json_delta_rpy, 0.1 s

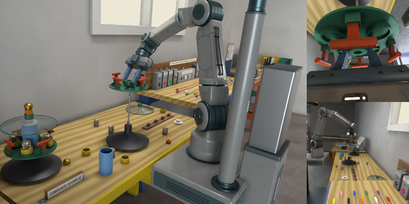R 472 14 311, -3 64 -77, -100 -5 0, 43. Base. Camera -296 884 570, 56 -78 -29, -80 -60 7

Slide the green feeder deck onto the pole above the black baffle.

{"arm": {"position": {"x": 0.2, "y": 0.2, "z": -4.6}, "grip": 0.30}}
